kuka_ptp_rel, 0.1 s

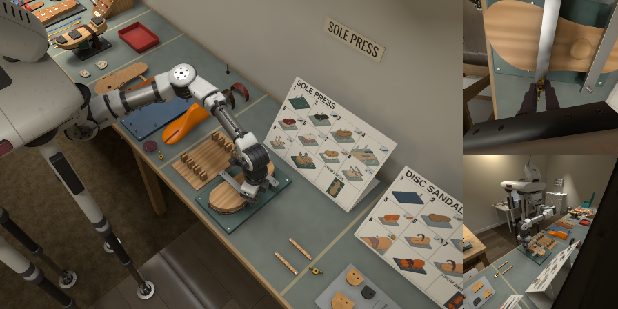R joints 18 101 98 83 -102 -84 -32, 543 -502 936, 1 0 -100, 93 38 1, 16. Torso joints 643. Base. Camera 72 -943 2043, 39 45 -80, 75 -66 -1

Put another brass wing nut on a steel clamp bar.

PTP_REL {A1 0.03, A2 0.20, A3 0.33, A4 0.01, A5 -0.24, A6 0.30, A7 0.05}
GRIP(0.0)
SET_torso({t1 -1.4})
